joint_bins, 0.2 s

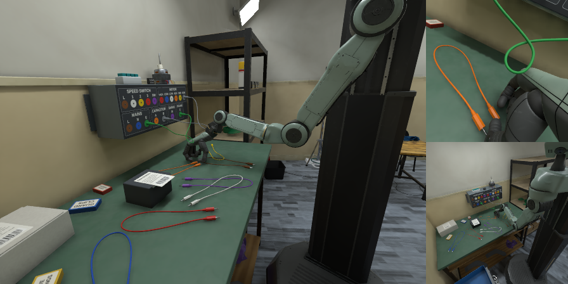R joints 80 21 82 20 -69 -9, 285 -601 806, 22 9 -97, 38 -93 0, 14, tips 22 33 129, 23 79 131, 8 53 89, -13 49 80. Torso joints 636. Base. Camera 868 90 1173, -69 -67 -28, -69 73 -3

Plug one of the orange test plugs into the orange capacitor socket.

128 129 123 128 131 127 30 128 128 128 128 128 128 128 128 128 128 128 128 128 128 128 128
